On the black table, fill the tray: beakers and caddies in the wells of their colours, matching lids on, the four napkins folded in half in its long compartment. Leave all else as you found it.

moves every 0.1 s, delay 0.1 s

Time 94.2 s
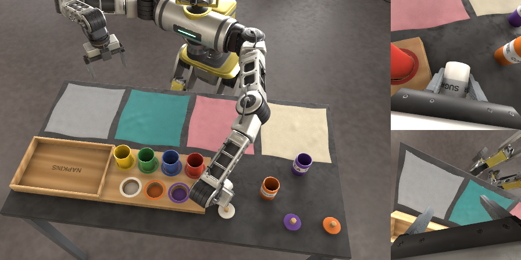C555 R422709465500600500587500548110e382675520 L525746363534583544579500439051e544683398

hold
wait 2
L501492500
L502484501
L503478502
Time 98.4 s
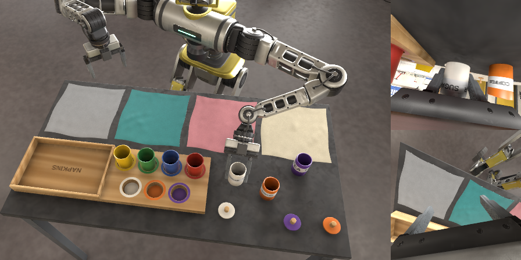C555 R422709465500600500587500548110e382675520 L535739366481556419598501478051e611687429

L500512500
L501507500
hold
hold
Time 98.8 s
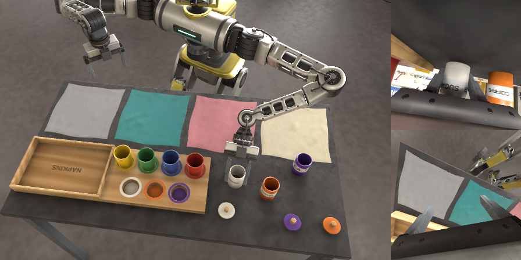C555 R422709465500600500587500548110e382675520 L535742366482556419598501478051e610686428

hold
L500502500
L500504500500499499500
L500505500
L500504500
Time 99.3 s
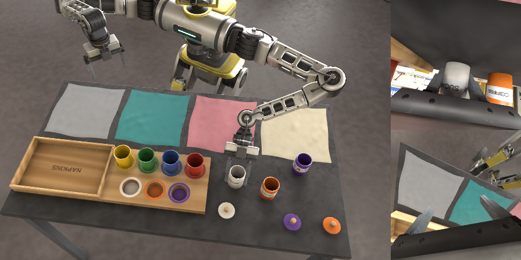C555 R422709465500600500587500548110e382675520 L535743366482556419598500479051e610686427

L500503500499500500500
hold
hold
L500502500501500500523
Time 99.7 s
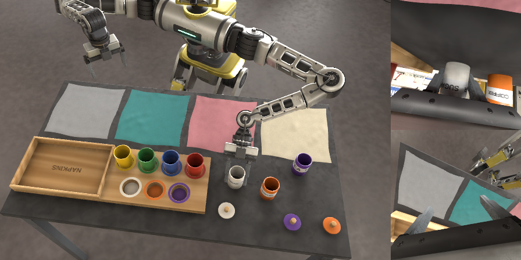C555 R422709465500600500587500548110e382675520 L535744366483556419598500479051e609686427

hold
hold
hold
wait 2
L500499500502500499500
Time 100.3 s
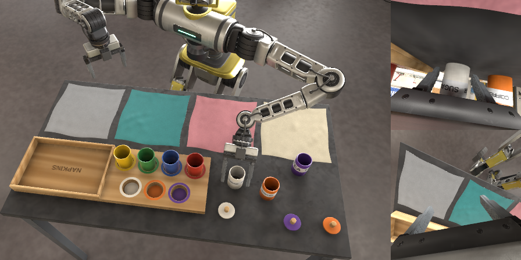C555 R422709465500600500587500548110e382675520 L535744366483556419598500479074e609686427

L500499500505501499500
L500499499509501498500
L500498500512501497500
L499498500513501497500
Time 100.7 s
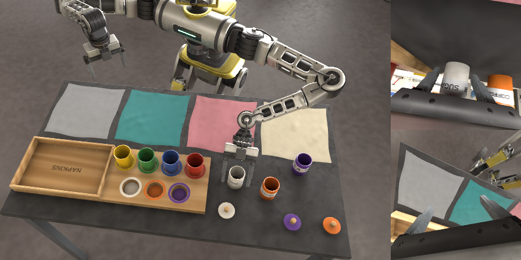C555 R422709465500600500587500548110e382675520 L535744366484564425598499478074e609686427

L500498500513501497500
L500497500514502497500
L500497501515502497500
L499497501514501497500
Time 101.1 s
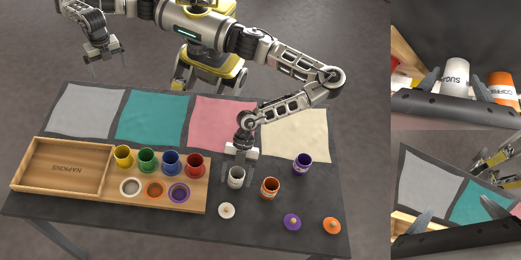C555 R422709465500600500587500548110e382675520 L535743366485577438597499476074e609684426

L500498501514501497500e492496490
L500497501513501497500
L500498501511501497500
L499498500508501498500
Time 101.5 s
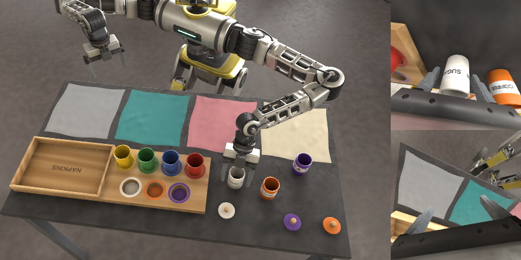C555 R422709465500600500587500548110e382676520 L535742367488589456597500474074e606682422

L500499500505500499500
L500499500503500500500
L500500500501500500500
hold
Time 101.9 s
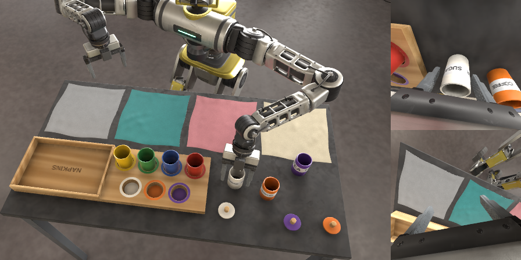C555 R422709465500600500587500548110e382676520 L535741367490593464596500473074e604681420

hold
hold
L500500500500500500488
hold
hold
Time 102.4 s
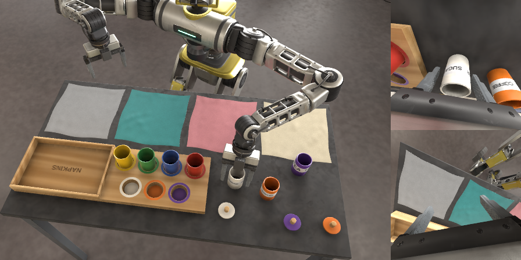C555 R422709465500600500587500548110e382676520 L535742367490593464596500473072e603681420

hold
L500500500500500500488
hold
hold
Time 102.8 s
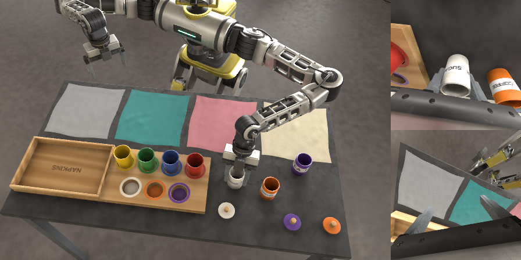C555 R422709465500600500587500548110e382676520 L535741367490593464596500473051e603681420

hold
L500500500500500500490
L500500500500500500490
L500500500500500500490
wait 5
L500493500
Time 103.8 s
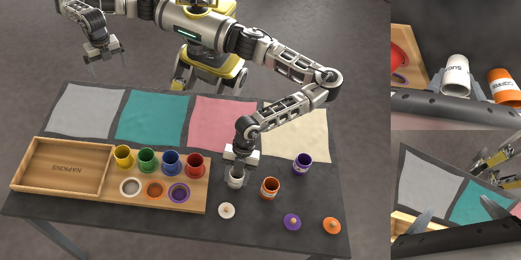C555 R422709465500600500587500548110e382676520 L535741367490593464596500473051e603681420

L500485500
L496477497
L490474493500502500500
L480480486500505500500
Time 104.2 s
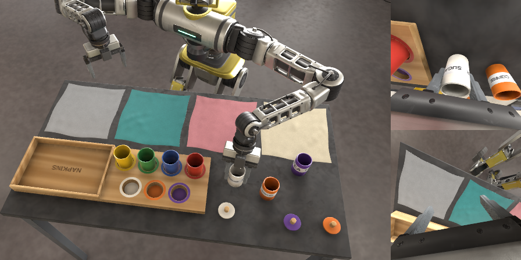C555 R422709465500600500587500548110e382676520 L534736366490593464596500473051e603680420

L472489481500508500500
L467496479500510500500
L466498479499510500500
L465500483499509500500
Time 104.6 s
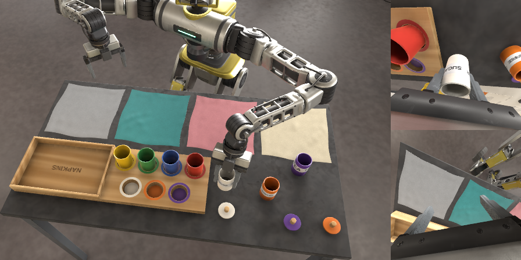C555 R422709465500600500587500548110e382676520 L523730359486593466593500463051e594676412

L462499487499508500500
L458499493500507500500
L455499498500506500500
L455499502500505501500
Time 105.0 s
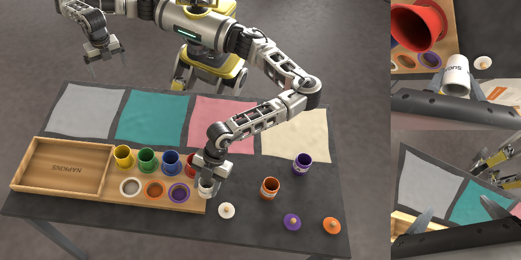C555 R422709465500600500587500548110e382676520 L507730354482593467588500452051e580673405

L455498505500505501500
L455498506500505500500e463495491
L454498506499505500500e462494493
L454499506499505500500e462497495
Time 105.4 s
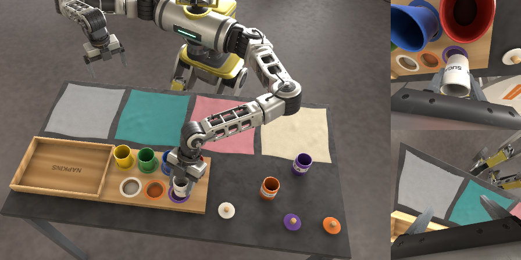C555 R422709465500600500587500548110e382675520 L487729355480593469584500445051e564672400

L455499506500505500500e461500497
L455498506500505501500e462501499
L455498506500505501500e461502501
L456499506500505500500e460501504
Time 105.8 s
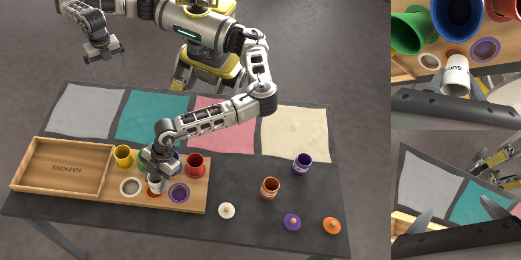C555 R422709465500600500587500548110e382675520 L465729359477593470579500438051e543672399

L459500505500505500500
L467504504499504500500
L476508503499503500500
L486510501
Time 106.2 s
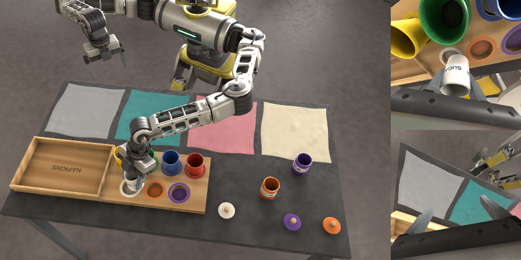C555 R422709465500600500587500548110e382675520 L449730361476593472574499433051e528674401

L494510501500501501500
L499506500
hold
hold
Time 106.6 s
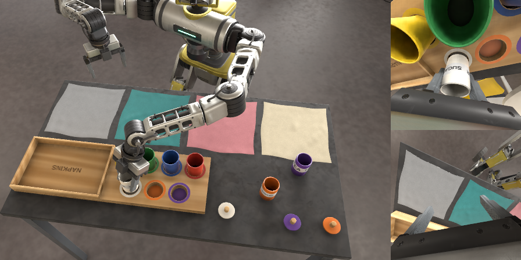C555 R422709465500600500587500548110e382675520 L446733361474593472574500432051e527676402

L501500500
L501501500
L500504500
L499509499501500499500
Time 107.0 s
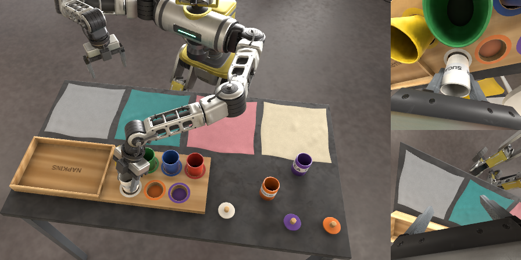C555 R422709465500600500587500548110e382675520 L446734361474593472574500432051e528676402

L499511499
L499510500
L500508500
L500508500
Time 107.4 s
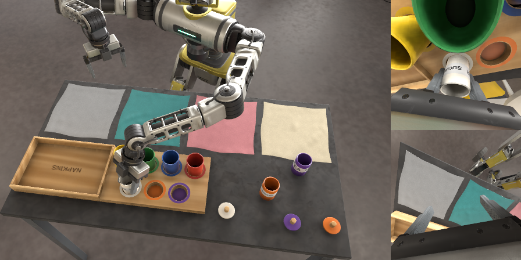C555 R422709465500600500587500548110e382675520 L446738361475593473574500432051e526678402

L500505500
L500502500
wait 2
L500501500500500500518
hold
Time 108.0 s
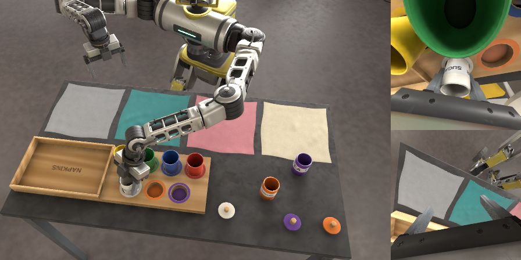C555 R422709465500600500587500548110e382675520 L446739361475593473574500432051e526679402

hold
hold
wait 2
L501493501
L502485503
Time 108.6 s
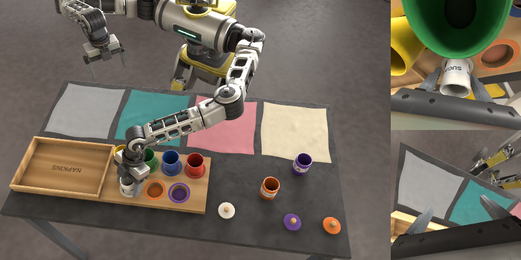C555 R422709465500600500587500548110e382675520 L446740361475593473574500432069e526679402

L503475504
L505469504e507482500
L513466505500498500500e515479499
L523469505500497500500e525479498
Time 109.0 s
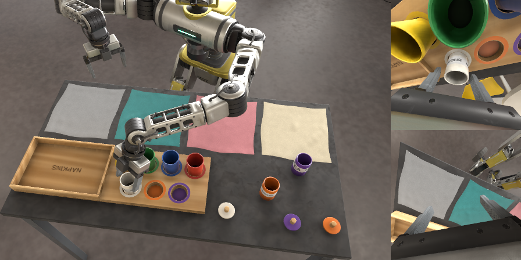C555 R422709465500600500587500548110e382675520 L447730362475593473574500432069e529674401

L535480503500495500500
L543492501500493500500
L547499501501493500500
L547500501501493500500
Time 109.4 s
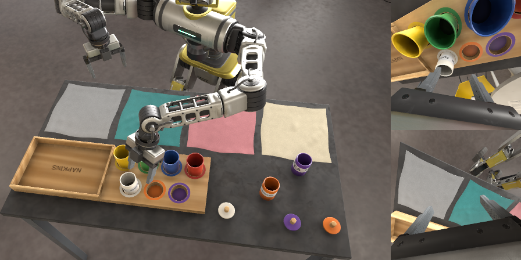C555 R422709465500600500587500548110e382675520 L461721364477593470578500438069e543667400

L547500500500493499500e541497503
L547500500500493499503e541497506
L547500501500493500500e542500508
L547501501500493500500
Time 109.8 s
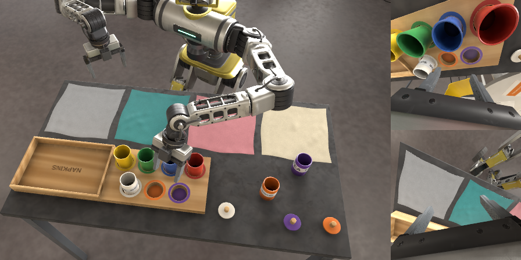C555 R422709465500600500587500548110e382675520 L482721364480593468584500446072e562667401

L547500500501492500500
L547500500501492499500
L547500501500493499500
L547500501500493500500
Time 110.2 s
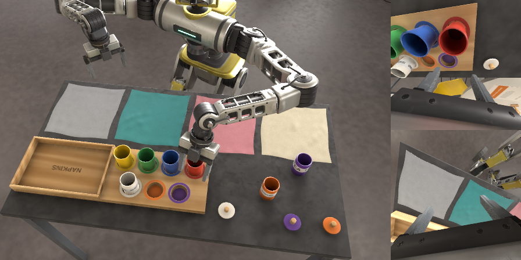C555 R422709465500600500587500548110e382675520 L502721364483593466590500456072e579669405

L547500500500493500500
L547500500500493500500
L547500501500493499500
L547500501500492499500
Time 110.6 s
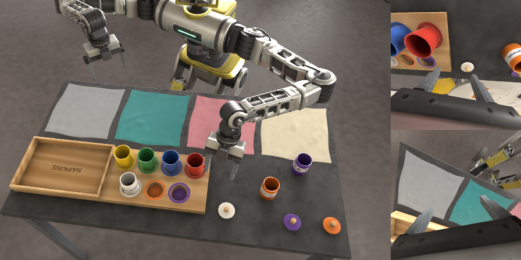C555 R422709465500600500587500548110e382675520 L523721364487593465594500466072e595674413

L547500501500492500500
L547500501501493500503
L546500500500493500500
L545501500500493499500
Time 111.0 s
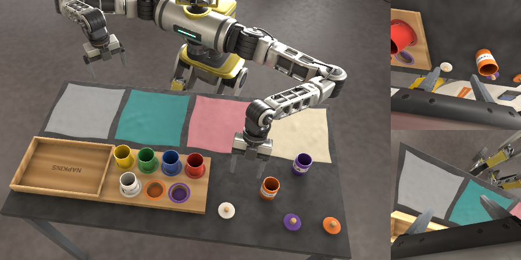C555 R422709465500600500587500548110e382675520 L546721364491593464597501478075e609682427

L539505499500493499500
L532510497500494500500
L520517495
L510522493
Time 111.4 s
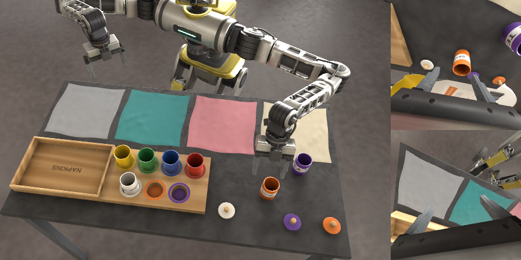C555 R422709465500600500587500548110e382675520 L560723363494593463599500486075e614686433

L503524492
L500525491
L498525492
L498523493
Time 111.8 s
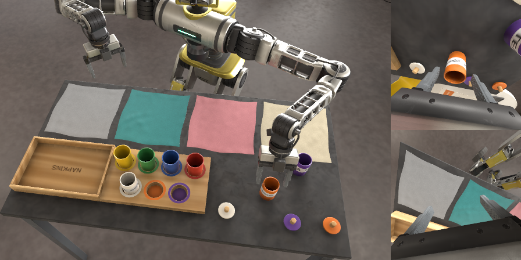C555 R422709465500600500587500548110e382675520 L562735359495593463599500487075e614686433

L499518494
L500513495
hold
hold
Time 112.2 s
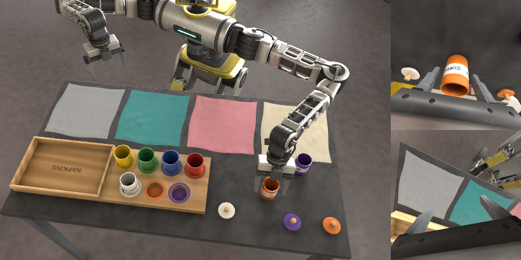C555 R422709465500600500587500548110e382675520 L562741357495593463599500487075e613686431

L500500500
hold
L500500500500500500488
hold
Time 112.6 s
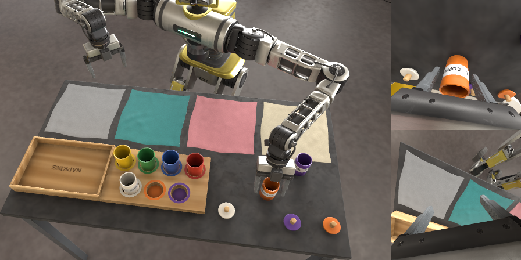C555 R422709465500600500587500548110e382675520 L562742357495593463599500487069e613686431

L500500500500500500488
hold
L500500500500500500497
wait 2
L500500500500500500490
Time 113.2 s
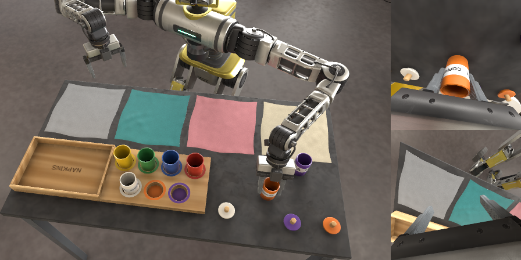C555 R422709465500600500587500548110e382675520 L562742357495593462599500487051e613686431

hold
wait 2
L500493500
L499484500
L493475499
